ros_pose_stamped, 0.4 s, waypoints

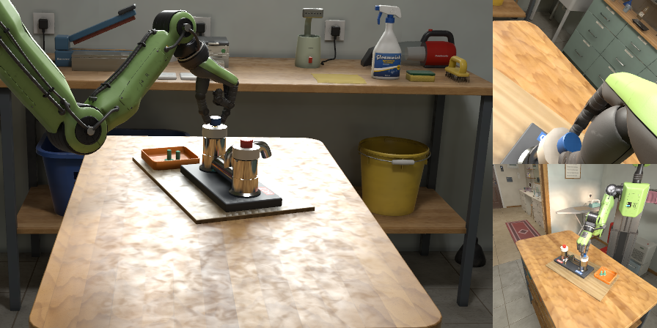R 598 -219 145, 1 2 -100, 97 -25 0, 10, tips 16 29 124, 16 65 125, 6 44 66, -10 42 58. Base. Camera -503 -1512 547, 65 70 -28, 74 -67 4
pose: {position: {x: 0.5977, y: -0.2189, z: 0.1447}, orientation: {x: -0.789, y: -0.614, z: -0.007, w: 0.005}}
gripper: {position: 0.0104}
thumb: {thumb_x: 0.0157, thumb_y: 0.0291, thumb_z: 0.1244}
index: {index_x: 0.0155, index_y: 0.0647, index_z: 0.1255}
middle: {middle_x: 0.0063, middle_y: 0.0442, middle_z: 0.0657}
ring: {ring_x: -0.0099, ring_y: 0.0422, ring_z: 0.0580}
base: {forward: 0.0000, left: 0.0000, turn_left: 0.000}

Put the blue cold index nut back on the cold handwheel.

pose: {position: {x: 0.5978, y: -0.2190, z: 0.1408}, orientation: {x: -0.787, y: -0.616, z: -0.004, w: 0.003}}
gripper: {position: 0.0096}
thumb: {thumb_x: 0.0159, thumb_y: 0.0287, thumb_z: 0.1243}
index: {index_x: 0.0155, index_y: 0.0651, index_z: 0.1258}
middle: {middle_x: 0.0062, middle_y: 0.0442, middle_z: 0.0650}
ring: {ring_x: -0.0099, ring_y: 0.0418, ring_z: 0.0576}
